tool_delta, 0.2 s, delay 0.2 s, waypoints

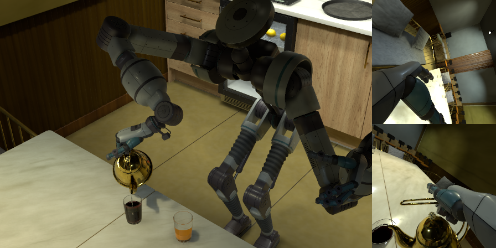R -248 1112 1492, -28 96 -6, -96 -28 -2, 0, tips 85 118 98, 33 58 74, 7 55 68. L 367 916 1144, -99 -11 -10, -5 -38 92, 119, tips 21 13 152, 30 -130 154, 6 -130 154. Camera 2050, -1 54 84, 100 2 0

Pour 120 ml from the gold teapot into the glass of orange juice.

R500499497501498500500t499500500i500502498m500502499 L501501499499500500500
